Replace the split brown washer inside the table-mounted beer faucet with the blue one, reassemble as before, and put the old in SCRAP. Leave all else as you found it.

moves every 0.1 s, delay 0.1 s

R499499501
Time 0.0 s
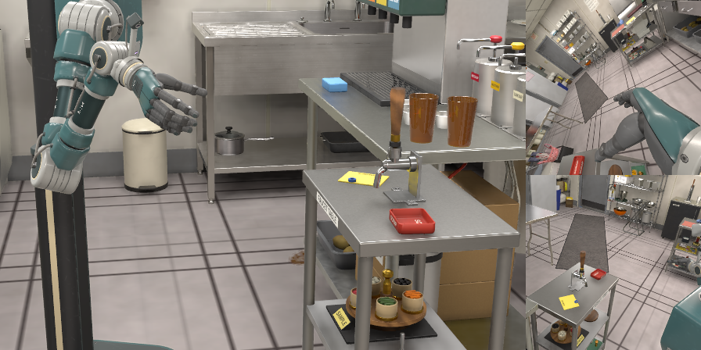C516 R468582660594533497490520403096t515488623i521606624m504606625r487607622l472604602e385630711

R499496501
R500490501e500491500
R500483502e499483502
R500480502e498479503
R499484502e498483502
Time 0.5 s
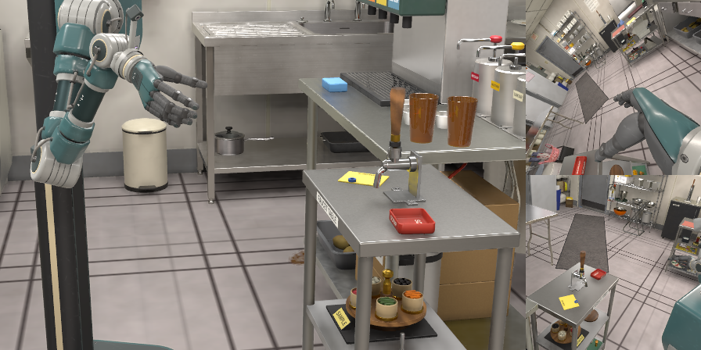C516 R468576660594533497490520403096t515488623i521606624m504606625r487607622l472604602e386625711

R499491501
hold
hold
hold
hold
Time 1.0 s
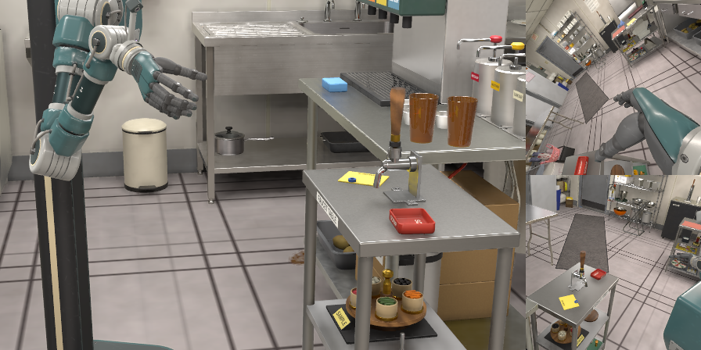C516 R468574660594533497490520403096t515488623i521606624m504606625r487607622l472604602e385622711

hold
B504497502
B511491505
B521483510
B530476514
B539470517
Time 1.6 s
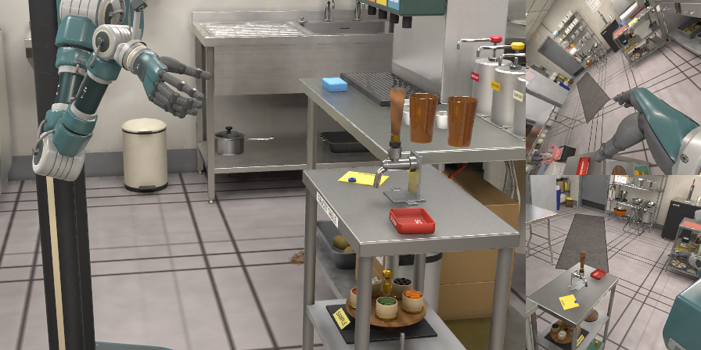C516 R472573658595533498491520402096t515488623i521606624m504606625r487607622l472604602e390622707

B545465520
B550462522
B553460524
B555458524
B555458525
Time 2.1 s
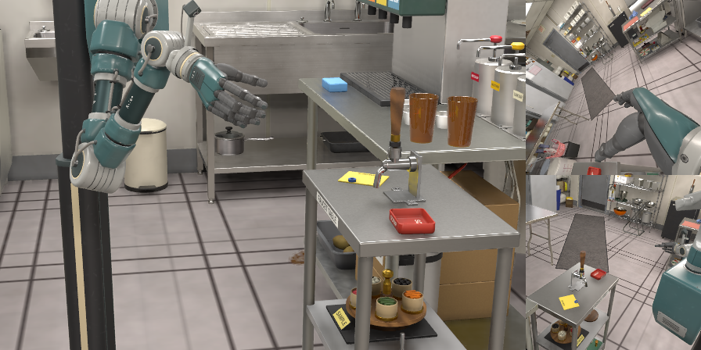C516 R507574640594533506499520402096t515488623i521606624m504606625r487607622l472604602e423622681

B553459524
B550461523
B546464521
B541469519
B533474515
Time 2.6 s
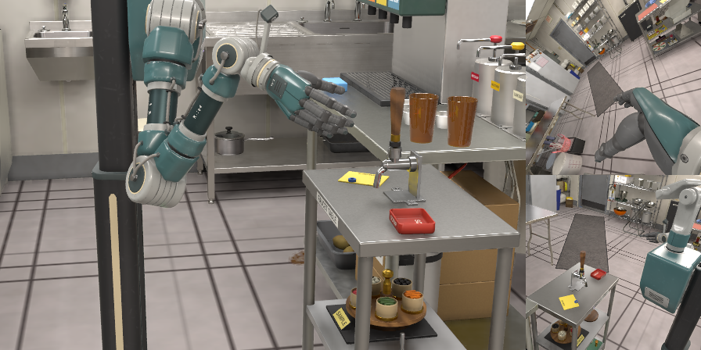C516 R540574627593533514507520402096t515488623i521606624m504606625r487607622l472604602e449622664

B525480511
B516487507
hold
hold
R498499502
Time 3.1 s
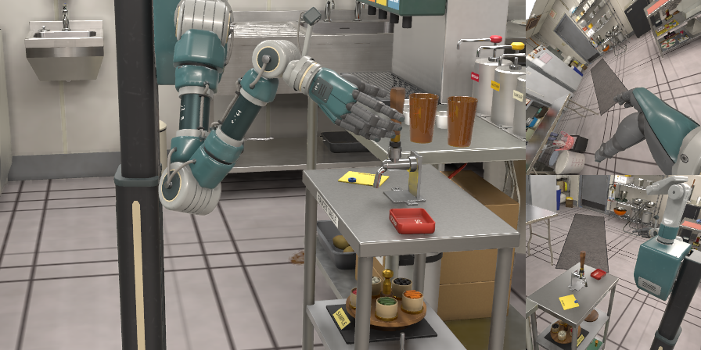C516 R556574622593533517510520403096t515488623i521606624m504606625r487607622l472604602e464622655

hold
hold
hold
hold
hold
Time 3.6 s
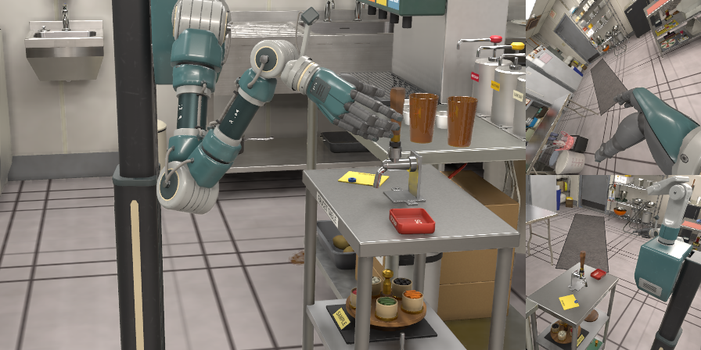C516 R555574622593533517510520403096t515488623i521606624m504606625r487607622l472604602e464622655

hold
hold
Ri501500500r500494501l500499500
Ri502500500m501500500r500467498l502482507
Rm502500500r502438474l505451500
Ri502500500m502500500r502444453l507437475
